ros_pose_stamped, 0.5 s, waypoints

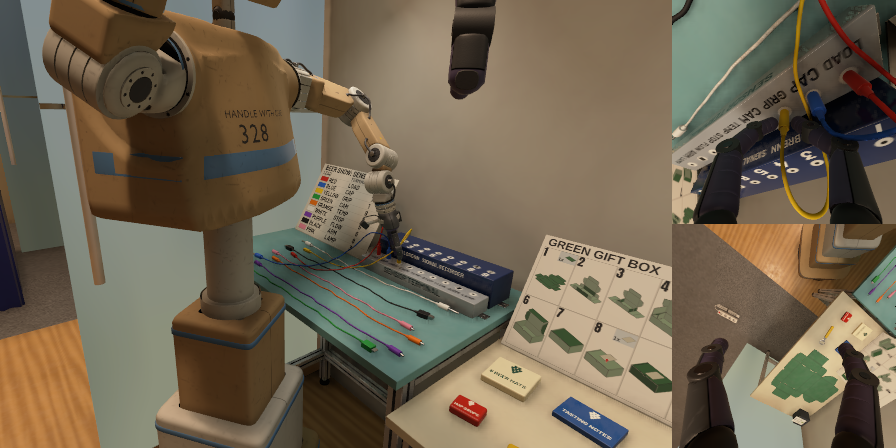R 418 -397 1372, 0 0 -100, 0 100 0, 126, tips 0 -74 146, 0 74 147. L 305 468 913, 28 12 -95, -36 93 1, 14, tips 0 16 146, 0 -14 146. Base. Camera 413 -678 1352, -25 92 -29, 96 27 3
right_pose: {position: {x: 0.4184, y: -0.3973, z: 1.3720}, orientation: {x: 0.000, y: -1.000, z: 0.000, w: 0.001}}
right_gripper: {position: 0.1261}
right_thumb: {thumb_x: 0.0000, thumb_y: -0.0744, thumb_z: 0.1461}
right_index: {index_x: 0.0000, index_y: 0.0736, index_z: 0.1467}
left_pose: {position: {x: 0.3045, y: 0.4676, z: 0.9128}, orientation: {x: -0.182, y: 0.971, z: 0.035, w: 0.153}}
left_gripper: {position: 0.0141}
left_thumb: {thumb_x: 0.0000, thumb_y: 0.0163, thumb_z: 0.1455}
left_index: {index_x: 0.0000, index_y: -0.0144, index_z: 0.1462}
base: {forward: 0.0000, left: 0.0000, turn_left: 0.000}

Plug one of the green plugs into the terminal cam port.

right_pose: {position: {x: 0.4166, y: -0.3965, z: 1.3726}, orientation: {x: 0.000, y: -1.000, z: -0.001, w: 0.002}}
left_pose: {position: {x: 0.2882, y: 0.4275, z: 0.9788}, orientation: {x: -0.260, y: 0.961, z: 0.027, w: 0.097}}
left_gripper: {position: 0.0216}
left_thumb: {thumb_x: 0.0000, thumb_y: 0.0191, thumb_z: 0.1462}
left_index: {index_x: 0.0000, index_y: -0.0191, index_z: 0.1465}
